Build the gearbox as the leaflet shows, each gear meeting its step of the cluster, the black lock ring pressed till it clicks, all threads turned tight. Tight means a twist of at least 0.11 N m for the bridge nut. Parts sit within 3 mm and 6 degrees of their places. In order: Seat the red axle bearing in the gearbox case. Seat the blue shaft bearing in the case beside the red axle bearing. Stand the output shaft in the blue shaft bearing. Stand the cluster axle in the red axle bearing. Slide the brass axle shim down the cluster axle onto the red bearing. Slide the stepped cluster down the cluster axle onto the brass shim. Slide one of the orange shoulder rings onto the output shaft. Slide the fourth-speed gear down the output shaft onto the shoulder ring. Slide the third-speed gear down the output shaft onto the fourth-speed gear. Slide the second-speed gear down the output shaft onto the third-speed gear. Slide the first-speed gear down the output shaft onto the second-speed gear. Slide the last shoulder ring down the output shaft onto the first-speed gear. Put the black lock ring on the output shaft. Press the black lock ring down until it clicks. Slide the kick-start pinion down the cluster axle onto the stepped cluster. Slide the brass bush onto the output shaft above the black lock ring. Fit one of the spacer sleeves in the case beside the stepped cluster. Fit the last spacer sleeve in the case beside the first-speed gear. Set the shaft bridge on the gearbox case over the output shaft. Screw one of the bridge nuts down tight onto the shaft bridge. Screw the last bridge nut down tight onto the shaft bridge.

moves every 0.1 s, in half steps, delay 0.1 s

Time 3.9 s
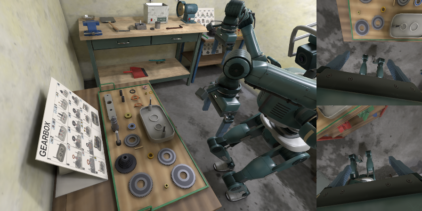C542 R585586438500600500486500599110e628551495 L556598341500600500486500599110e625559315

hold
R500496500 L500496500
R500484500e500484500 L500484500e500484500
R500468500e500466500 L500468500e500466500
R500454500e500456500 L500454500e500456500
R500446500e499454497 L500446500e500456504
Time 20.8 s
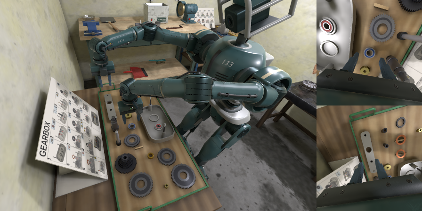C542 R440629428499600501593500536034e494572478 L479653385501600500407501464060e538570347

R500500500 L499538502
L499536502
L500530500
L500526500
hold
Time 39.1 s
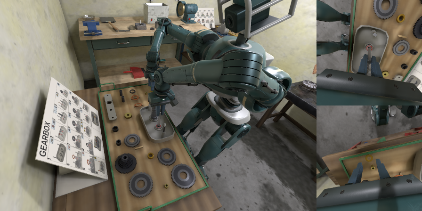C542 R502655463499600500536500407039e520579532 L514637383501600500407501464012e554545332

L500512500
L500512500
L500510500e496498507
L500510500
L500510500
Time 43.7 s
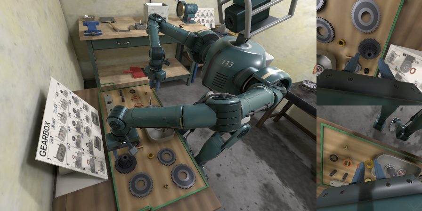C542 R506636431499600501584501446027e501567503 L479645334500600501407500464055e550570322

R516478396498440499500e479480395
R516476396497440501500
R514480395499440502500
R516484396500442500500
R515496403498446499500
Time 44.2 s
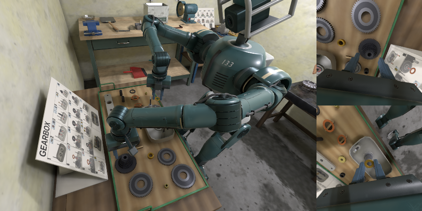C542 R510630400499600501600501504027e496563469 L479645334500600501407500464055e550570322

R513508417498452499500
R507526445497466501500
R504534470499482502500
R501526489
R499510497500498500500
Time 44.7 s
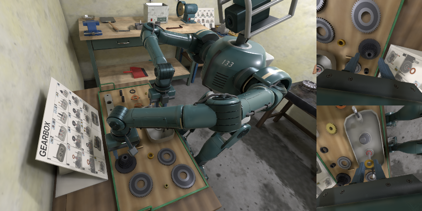C542 R513633385499600500594501535027e497567456 L479645334500600501407500464055e550570322

hold
hold
hold
R500502500
R500506500
R500508500
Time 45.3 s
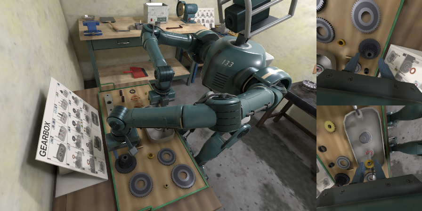C542 R513635385499600500593501536027e497568456 L479645334500600501407500464055e550570322

R500508500
R500506500
R500508500
R500508500
R500508500
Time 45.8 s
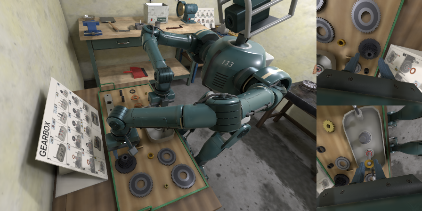C542 R513637385499600501593501536027e497569456 L479645334500600501407500464055e550570322

R500506500
hold
hold
hold
R500516500 L499512502
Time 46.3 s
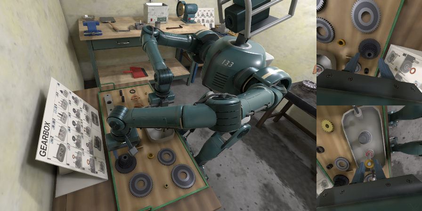C542 R513638385499600500593501536027e496570455 L479645334500600501407500464055e550570322

R500534500 L497526501
R500550500 L497532501
R498556499 L498528499
R500558500e498522495 L500524500
R500556500 L500522500500500500460
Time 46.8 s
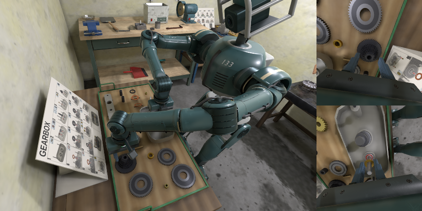C542 R512649385499600501593501536027e496575454 L478651334500600501407500464055e549573322

R500546500 L500514500500500500460
R500534500 L500506500500500500460
R500518500 L500500500500500500461
R500506500
hold
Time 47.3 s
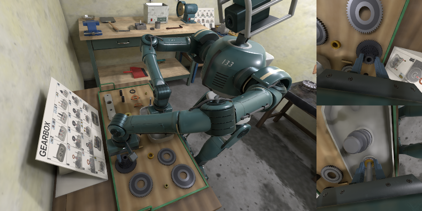C542 R512658385499600501593501536027e496580453 L478654334500600501407501464033e548575322

hold
hold
hold
L502498501
hold
hold
R500500500500500500510
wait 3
R502488501
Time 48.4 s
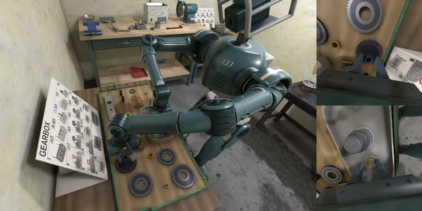C542 R512658385499600501593501536037e496580453 L478654334500600501407501464033e548575322

R500466500
R496436504500502500500 L502486501
R492412512500506500500 L504464502
R483406530500514500529 L504432509
R472412551500522500500 L513404520
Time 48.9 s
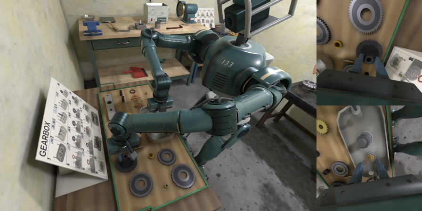C542 R511643386499600500594501533037e496574456 L479650334501600501407501464033e549573322

R461436570500530500500 L524398537
R452460583500536500500 L538408555e527430496
R445480591500540500500 L548426569e527434500
R444494595500542500500 L557446578e526444502
R445498593500542500500e514498592 L561462584500500500500e520454505
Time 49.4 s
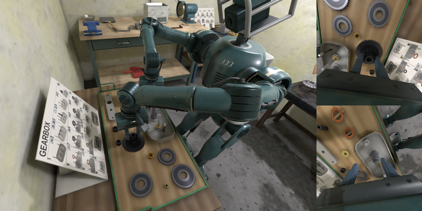C542 R499631406499600500600501502066e495566478 L488629347500600500407500464033e555557320

R445500593502542501500e519498588 L562470587e515458510
R445502593502542501500 L562472587e513460515
R444506595502542501500 L563474588e510462521
R445516591500540500500 L563478585e505466525
R450532587500538500500 L559482583e502470528
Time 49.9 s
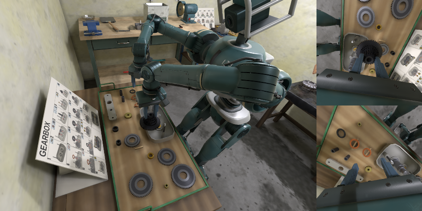C542 R485632431499600500593501464066e500567501 L505623370500600500407500464033e559546323

R458556571500532500500 L550492570e496478527
R469582554500524500500 L537504552e494488521
R482586531502514501500 L521510526e493496514
R491572513502506501500 L506506510e496500507
R496544503 L502498501
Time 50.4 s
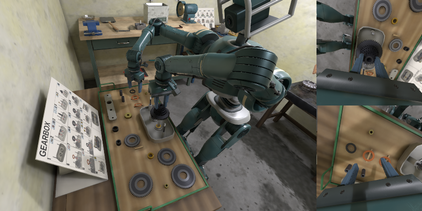C542 R476649446500600500583500444066e504575512 L514624383501600500407501464033e558541329

R500520500
hold
hold
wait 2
L500496500
L499500502
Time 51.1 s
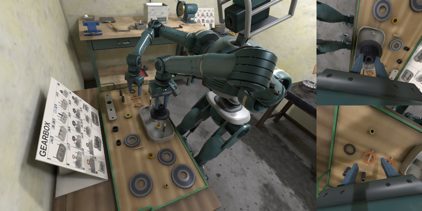C542 R476653446499600500583501444066e504577512 L515624383501600500407501464033e558541329

L499504502
L500506500
L502504501
L502502501
L502500501
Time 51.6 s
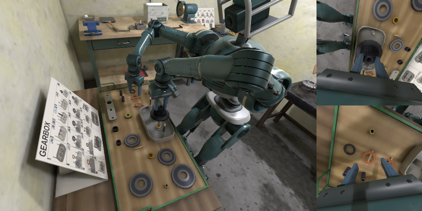C542 R476653446499600500583501444066e504577512 L514626384501600500407501464033e557542329

L500498500
hold
hold
hold
R502516501 L502512501
R500530500 L502530501
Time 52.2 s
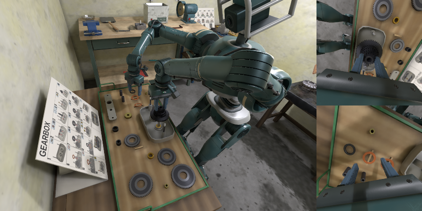C542 R476654446499600500583501444066e504577512 L514627384501600500407501464033e557543329

R500538500 L500544500
R500536500 L500548500
R499532502 L503554499
R499526502500502500460 L503550499e481520511
R500514500500500500460 L500540500e484516510
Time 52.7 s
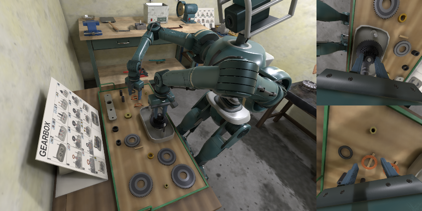C542 R476663446499600500583501444066e503581510 L514641383501600500407501464033e553548330

R503504499500500500460 L500528500e489512508
R502500501500500500460 L502512501
R502500501500500500460
R500500500500500500490
R500500500500500500490 L500496500
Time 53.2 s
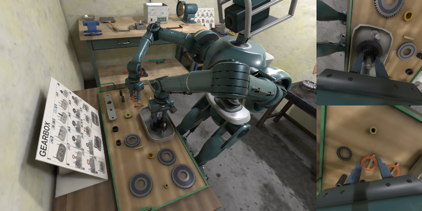C542 R476664446500600501583501444047e502582510 L514647383501600500407500464033e550551332

R500500500500500500490
hold
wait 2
L500500500500500500513
hold
hold
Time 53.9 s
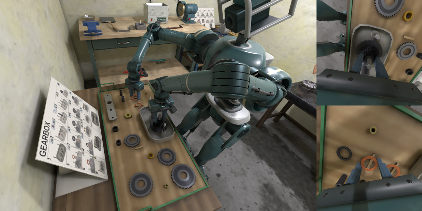C542 R476664446500600501583501444047e502582510 L514647383500600500407500464038e550551332

hold
R500488500 L501490498
R501466498 L500470500
R506438492500496500500 L493446496500496500500
R513416482500488500500 L481424488500492500500
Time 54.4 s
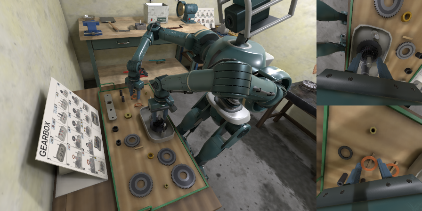C542 R476661446500600500583501444047e503580510 L514644383501600500407501464046e551550331

R522410469500480500500e500458491 L459426475500484500540
R533416452500470500500 L437448462500476500540
R543430437503462499500 L421480452500470500540
R550446427503456499500 L418508450500468500537
R554458420500452500500 L421532452498470499500e470536514
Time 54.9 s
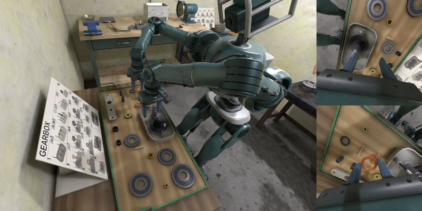C542 R483640436499600501593501463047e502571506 L502629376500600500414501448065e554548329

R557466417498450499500 L425550453497472501500e466544519
R557472417499450497500 L437566462499476502500e467552517
R559476413500448500500 L450582470499480502500
R555482416500450500500 L467582481499488502500
R552494423498454499500 L485570490e485554499
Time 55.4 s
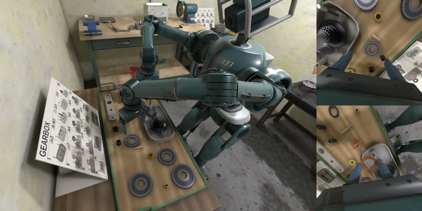C542 R498631414499600501600501508047e497566487 L484643365501600500429501430093e546560333

R541512440498464499500 L496546498e493540492
R527530464500478500500 L500520500
R511530483500490500500
hold
R500504500 L500500500500498500500
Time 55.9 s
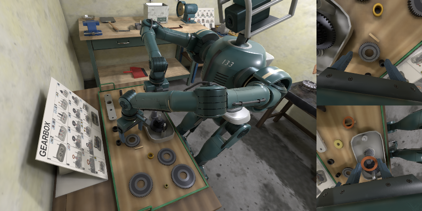C542 R507634401499600501594501535047e495567472 L482653364500600500430500428093e543569333

hold
hold
R500518500
R501536498
R501548498e496518494
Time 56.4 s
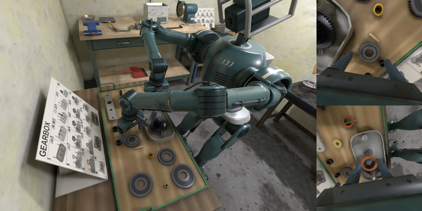C542 R507636401499600501594501535047e495568472 L482653364500600500431500428093e543569333

R498546499e497516492
R500534500
R500520500
R500510500
hold
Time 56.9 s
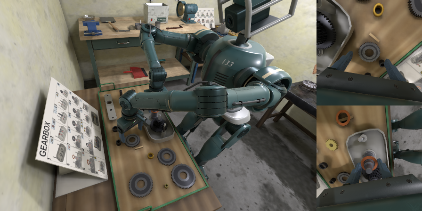C542 R507646400499600501594501535047e494572470 L482653364500600500431500428093e543569333

hold
hold
R500520500 L500516500
R500538500 L500532500
R500546500498500499500 L500542500
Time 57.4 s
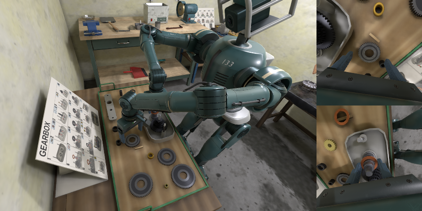C542 R507649400499600501594501535047e494573470 L482655364500600500431500428093e543569333

R500538500 L500540500
R500524500 L502534501
L500526500
R500500500 L498516499
L500506500
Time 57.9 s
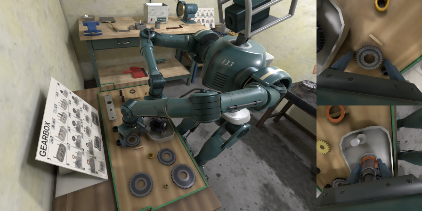C542 R507656400499600500593501535047e493578470 L482664364500600500431500427093e542575334

hold
L500498500500500500460
L500500500500500500460
L500500500502500501460
L500500500500500500460
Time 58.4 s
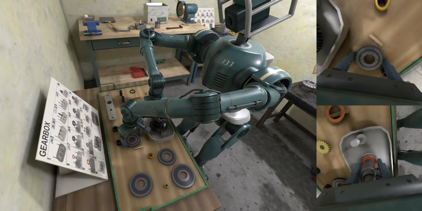C542 R507656400499600500593501535047e493578470 L482664364500600500431500428075e542575334

L500500500500500500460
L500500500500500500490
L500500500500500500490
L500500500500500500490
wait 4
R500500500500500500510
hold
hold
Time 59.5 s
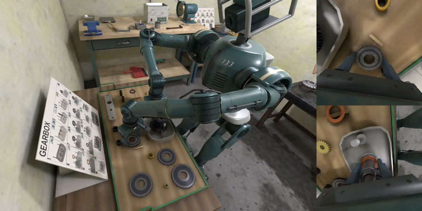C542 R507656400499600500593501535050e493578470 L482664364500600500431500428074e542576334

hold
R500488500
R499470502
R494446508500496500500
R487424518500488500500
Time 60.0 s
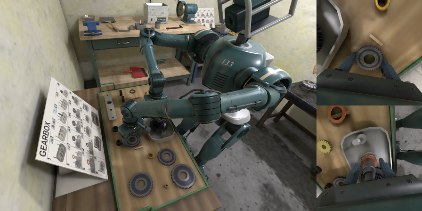C542 R507653400499600500593501535057e493577470 L482664364500600500431500428074e542575334

R479414532500478500509 L500488500
R470422547500468500500 L501468503
R460438563502458501500e513472572 L508438511500504500500
R453456572502450501500e515486577 L517416524500508500500
R447470579500446500500e518500581 L527408536500514500500
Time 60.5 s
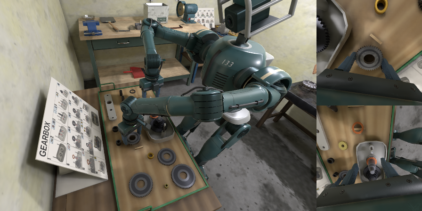C542 R499632412499600500580501560066e496567488 L483656365500600500430500429074e544568332

R445480582500444500500e521506582 L536416549500518500500
R443486583502442501500e523510574 L546428561501522498500
R443486583502442501500e525510566 L552438571501524498500
R443488583502442501500e527512563 L556446575500526500500
R445494584500442500500e529512559 L557452578500528500500
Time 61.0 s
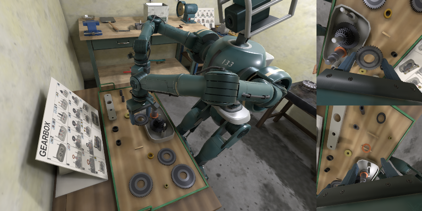C542 R486627432499600500545500590066e501569505 L493638378500600500419500441074e547556333

R453504571500450500500 L555462577501528498500
R466514550502464501500 L554476572501526498500
R481516529502478501500 L545496558500520500500
R493508510 L527520536500512500500
L512526517500506500500
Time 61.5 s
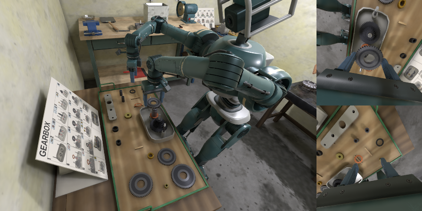C542 R476629448500600500508500600066e507573515 L507630397500600500408500461074e548549339

L504514506
R500500500
L500498500
hold
hold
hold
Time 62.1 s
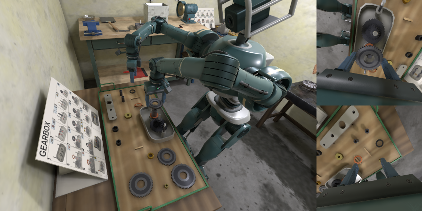C542 R475629448500600500507500600066e507573515 L508634399500600500407500464074e546551341

L498500499
hold
hold
hold
L500516500
L500534500e492512507
